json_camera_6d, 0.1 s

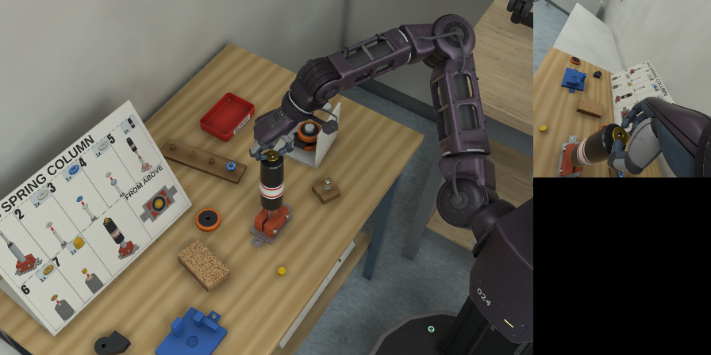R 10 -42 1306, 0 59 81, -95 24 -18, 12, tips 14 22 91, 15 56 92, 5 37 59, -9 34 52, -18 33 47. Base. Camera 1283, 0 -59 -80
{"arm": {"position": [0.010, -0.042, 1.306], "rotation": [0.299, 0.771, -0.563, -0.954, 0.238, -0.180], "gripper": 0.012, "thumb": [0.014, 0.022, 0.091], "index": [0.015, 0.056, 0.092], "middle": [0.005, 0.037, 0.059], "ring": [-0.009, 0.034, 0.052], "little": [-0.018, 0.033, 0.047]}, "base": [0.000, 0.000, 0.000]}

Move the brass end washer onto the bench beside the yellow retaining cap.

{"arm": {"position": [0.010, -0.050, 1.284], "rotation": [0.291, 0.772, -0.565, -0.957, 0.232, -0.176], "gripper": 0.000, "thumb": [0.015, 0.026, 0.089], "index": [0.015, 0.050, 0.090], "middle": [0.005, 0.037, 0.056], "ring": [-0.009, 0.034, 0.051], "little": [-0.018, 0.033, 0.046]}, "base": [0.000, 0.000, 0.000]}
